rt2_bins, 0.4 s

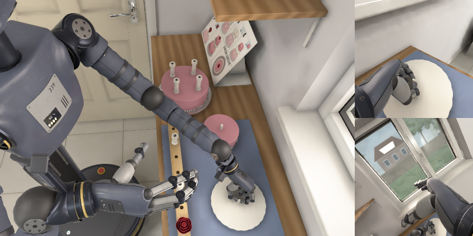R 493 -118 539, 37 91 -21, 92 -32 21, 96, tips 15 -12 123, 21 106 124, 4 106 125, -13 107 122, -28 104 102. L 706 43 24, 6 -42 -90, -100 -2 -6, 0, tips 18 -34 106, 19 -55 108, 6 -44 65, -10 -41 59, -21 -40 53. Base. Camera 571 -314 980, -17 55 -82, 95 31 2

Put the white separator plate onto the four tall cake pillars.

0 128 128 128 128 128 128 0 128 128 128 128 128 128 128 128 128 128 128 128 128 128 128 121 136 147 128 128 128 255 128 128 128 128 128 128 128 127 128 127 127 127 128 128 128 128 128 128
